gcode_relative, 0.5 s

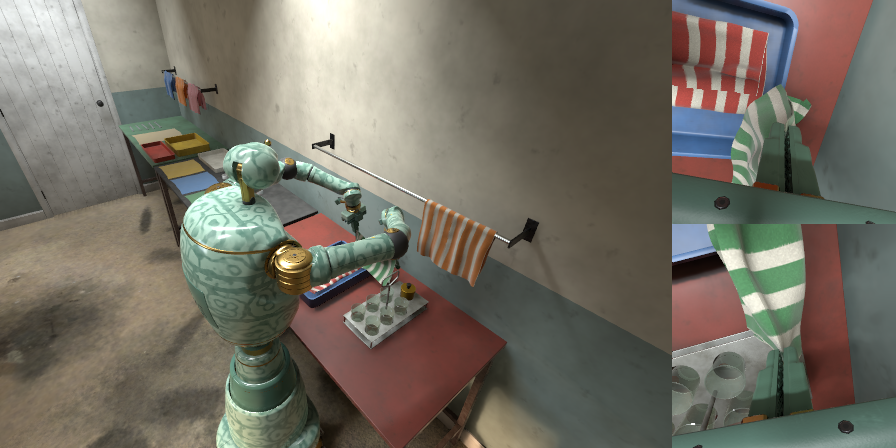R 597 -123 191, 17 0 -99, 99 0 17, 2. L 596 120 196, 17 0 -99, 99 0 17, 2. Base. Camera -306 -842 1084, 53 65 -55, 78 -62 2

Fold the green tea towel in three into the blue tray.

T1 G91 G1 X-15.5 Y5.6 Z52.9 A0.0 B0.0 C0.0 S5.5
T2 G91 G1 X-15.6 Y7.5 Z59.3 A0.0 B0.0 C0.0 S0.0
